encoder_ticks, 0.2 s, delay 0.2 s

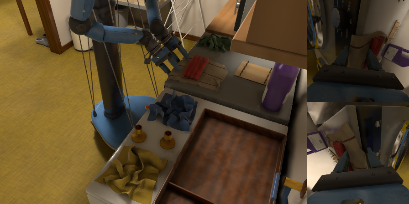R joints -47 -26 100 -47 -48 -18, 366 -91 848, 75 -1 -66, -66 1 -75, 54. L joints -56 -19 96 -47 -56 -14, 367 32 849, 74 -1 -67, 67 -1 74, 54. Torso joints 796. Base. Camera 757 -1108 1610, -33 66 -67, 89 45 0
1517,1757,3186,1509,1499,1841,54,1408,1832,3142,1508,1410,1886,54,796,0,0,2048

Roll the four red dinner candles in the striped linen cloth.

1497,1743,3219,1491,1476,1853,54,1392,1821,3176,1497,1386,1887,54,796,0,0,2048
